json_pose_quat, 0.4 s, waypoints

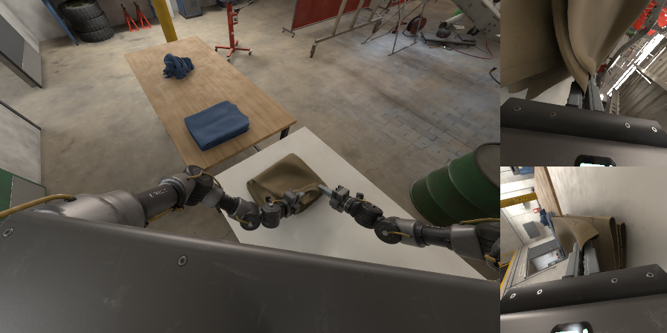R 489 -274 64, 65 62 -44, -32 -30 -90, 5. L 435 -179 72, 63 -66 -41, 47 -9 88, 6. Base. Head 8 58. Camera 119 9 779, 53 7 -85, 14 -99 0
{"right": {"position": [0.489, -0.274, 0.064], "rotation": [0.487, -0.779, 0.335, -0.211], "gripper": 0.005}, "left": {"position": [0.435, -0.179, 0.072], "rotation": [0.528, 0.727, 0.419, 0.128], "gripper": 0.006}, "base": [0.000, 0.000, 0.000], "head": [0.138, 1.011]}

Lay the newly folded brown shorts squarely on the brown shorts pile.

{"right": {"position": [0.487, -0.274, 0.056], "rotation": [0.490, -0.774, 0.336, -0.217], "gripper": 0.000}, "left": {"position": [0.428, -0.175, 0.065], "rotation": [0.526, 0.733, 0.411, 0.132], "gripper": 0.005}}
